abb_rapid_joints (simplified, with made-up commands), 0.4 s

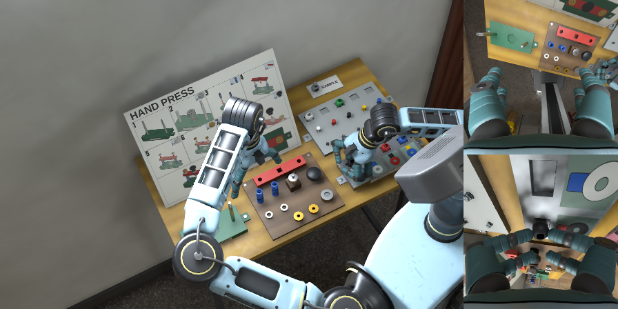R joints 18 50 -37 124 -128 77 62, 418 -146 15, 24 32 -91, -96 23 -17, 16, tips 19 -16 108, 19 16 109, -19 14 108, -19 -15 108. L joints 106 36 -90 97 -76 97 -28, 466 120 244, 0 0 -100, 0 -100 0, 112, tips 19 66 131, 19 -66 131, -19 -66 131, -19 66 131. Torso joints 676. Base. Camera -139 514 1458, 47 -27 -84, -64 -77 -11
T_ROB_R: MoveAbsJ [18.3,49.7,-37.5,124.1,-127.6,76.8,61.9], v10, fine, tool0;
T_ROB_R: g_MoveTo 16.0;
T_ROB_R: Set_thumb [18.6,-16.3,108.5];
T_ROB_R: Set_index [18.6,15.9,108.7];
T_ROB_R: Set_middle [-18.6,14.5,107.7];
T_ROB_R: Set_ring [-18.6,-14.7,107.8];
T_ROB_L: MoveAbsJ [106.3,36.0,-90.3,97.3,-75.7,97.4,-27.6], v10, fine, tool0;
T_ROB_L: g_MoveTo 111.7;
T_ROB_L: Set_thumb [18.6,66.1,131.0];
T_ROB_L: Set_index [18.6,-66.1,131.0];
T_ROB_L: Set_middle [-18.6,-66.1,131.0];
T_ROB_L: Set_ring [-18.6,66.1,131.0];
Set_torso [675.7];
Set_base [0.0,0.0,0.0];

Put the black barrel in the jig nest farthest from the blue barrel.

T_ROB_R: MoveAbsJ [20.8,47.7,-37.2,119.4,-121.2,80.1,60.2], v50, fine, tool0;
T_ROB_R: g_MoveTo 13.5;
T_ROB_R: Set_thumb [18.6,-15.2,107.9];
T_ROB_R: Set_index [18.6,14.3,107.9];
T_ROB_R: Set_middle [-18.6,14.4,107.8];
T_ROB_R: Set_ring [-18.6,-14.6,107.9];
T_ROB_L: MoveAbsJ [106.3,35.9,-90.3,97.3,-75.7,97.4,-27.7], v10, fine, tool0;
Set_base [-0.1,0.0,0.0];
